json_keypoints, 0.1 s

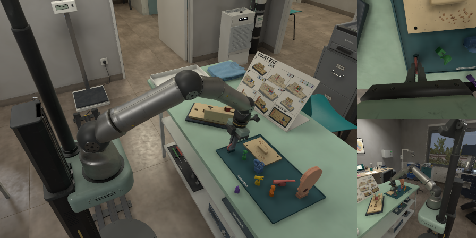R 627 -49 50, -17 0 -99, -1 -100 0, 5. Base. Camera 48 -744 920, 31 71 -63, 91 -42 -2
{"arm": {"points": [647.8, -48.7, 168.5, 627.3, -36.3, 50.3, 627.2, -61.1, 50.3]}, "base": [0.0, 0.0, 0.000]}

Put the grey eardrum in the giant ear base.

{"arm": {"points": [647.7, -48.8, 180.6, 627.2, -38.7, 62.3, 627.1, -58.7, 62.3]}}
